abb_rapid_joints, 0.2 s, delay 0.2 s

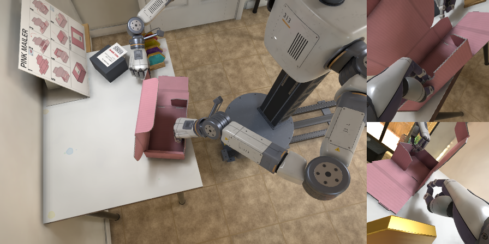R joints 54 60 -67 80 131 -50 -77, 580 -277 831, 14 32 -94, 36 87 35, 0, tips 32 78 95, 29 110 121, 5 40 64, -10 38 59, -22 37 55. L joints 85 35 -102 102 62 -40 33, 556 28 851, 3 -4 -100, -68 73 -5, 0, tips 15 -37 124, 20 -51 125, 3 -47 123, -12 -45 120, -28 -49 109. Torso joints 646. Camera 717 344 1761, -18 -36 -92, -87 49 -2
T_ROB_R: MoveAbsJ [54.4,60.1,-66.8,79.7,131.0,-50.0,-76.6], vmax, fine, tool0;
T_ROB_R: g_MoveTo 0.0;
T_ROB_R: Set_thumb [32.3,77.6,94.8];
T_ROB_R: Set_index [28.7,110.1,121.5];
T_ROB_R: Set_middle [5.2,40.3,64.2];
T_ROB_R: Set_ring [-9.7,37.7,59.0];
T_ROB_R: Set_little [-22.0,37.4,54.9];
T_ROB_L: MoveAbsJ [85.1,35.0,-102.0,102.3,61.6,-40.4,33.0], vmax, fine, tool0;
T_ROB_L: g_MoveTo 0.0;
T_ROB_L: Set_thumb [14.6,-37.2,123.5];
T_ROB_L: Set_index [20.0,-50.5,125.4];
T_ROB_L: Set_middle [3.0,-46.9,123.0];
T_ROB_L: Set_ring [-12.1,-44.7,120.4];
T_ROB_L: Set_little [-27.9,-49.1,108.7];
Set_torso [646.3];

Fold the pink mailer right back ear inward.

T_ROB_R: MoveAbsJ [55.4,68.3,-76.6,101.6,117.4,-25.9,-52.9], vmax, fine, tool0;
T_ROB_R: Set_thumb [32.2,77.6,94.7];
T_ROB_R: Set_index [28.7,110.0,121.5];
T_ROB_R: Set_middle [5.2,40.4,64.1];
T_ROB_R: Set_ring [-9.7,37.7,58.9];
T_ROB_R: Set_little [-21.2,37.2,55.2];
T_ROB_L: MoveAbsJ [84.6,34.8,-102.4,101.8,61.4,-40.3,33.0], vmax, fine, tool0;
T_ROB_L: Set_thumb [14.4,-65.1,110.5];
T_ROB_L: Set_index [19.3,-28.8,114.4];
T_ROB_L: Set_middle [5.5,-37.1,116.9];
T_ROB_L: Set_ring [-11.6,-43.7,120.4];
T_ROB_L: Set_little [-27.8,-49.1,108.7];
